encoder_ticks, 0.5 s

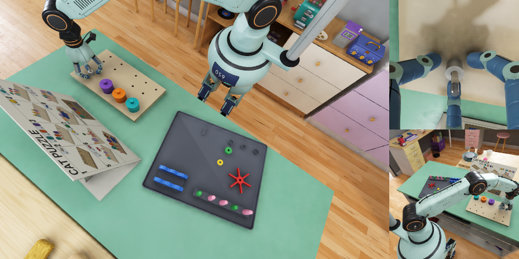R joints 43 62 55 6 57 -121, 461 -465 38, -1 -1 -100, 26 97 -1, 35, tips 0 -26 146, 22 13 146, -22 13 147. Torso joints 274. Base. Camera 697 154 688, -41 -13 -90, -57 81 14
2540,2756,2669,2113,2701,672,35,0,-26,146,22,13,146,-22,13,147,274,0,0,2048

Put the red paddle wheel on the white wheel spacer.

2543,2712,2681,2111,2733,673,35,0,-26,146,23,13,146,-23,13,147,274,0,0,2048
